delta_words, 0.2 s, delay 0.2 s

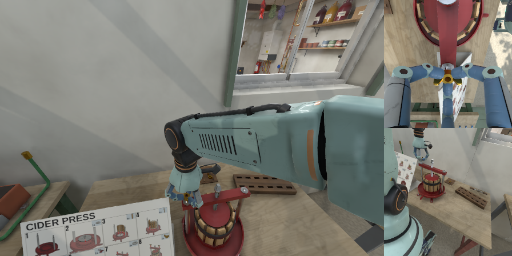R -17 415 262, 0 100 1, -33 1 -95, 15, tips 0 -16 132, 13 7 132, -14 8 132. Base. Camera 693, 0 50 86, 100 0 0

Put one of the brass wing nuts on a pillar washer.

R right 1 down 10 tipaway 0 close 15t500504497i492496495m509496494 B500500500
